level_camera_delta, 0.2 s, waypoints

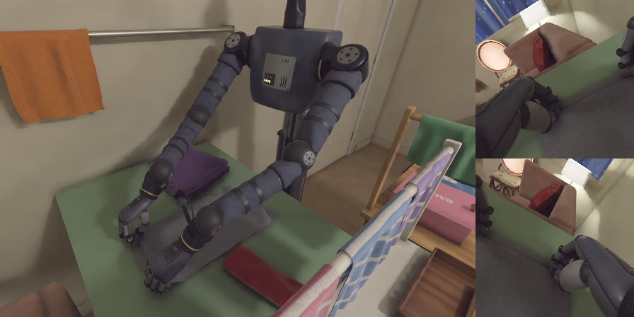R -293 624 520, 3 97 -24, -76 -13 -64, 0, tips 15 50 118, 21 56 124, 4 54 122, -12 56 122, -27 58 110. L -191 624 398, -24 97 7, 75 14 64, 0, tips 16 -52 117, 22 -56 124, 4 -56 122, -12 -58 121, -28 -60 109. Base. Camera 1441, 1 53 85, 100 -3 0

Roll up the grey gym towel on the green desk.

R500500499502500497500t503515492i499485494m501497499r500498500l500499500 L499500499503500498500t503488494i498514495m500503500r500503500l500503500
